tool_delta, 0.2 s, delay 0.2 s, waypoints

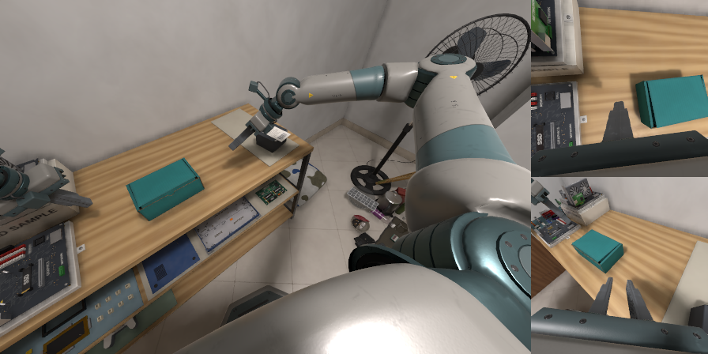R -110 423 508, -69 72 1, 27 24 93, 32. L -553 470 286, -2 94 33, 74 -21 64, 0. Base. Head -24 50. Camera 607, 0 77 64, 100 0 0

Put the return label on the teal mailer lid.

R467554454504528549500 L500500501500500501500 B500500500
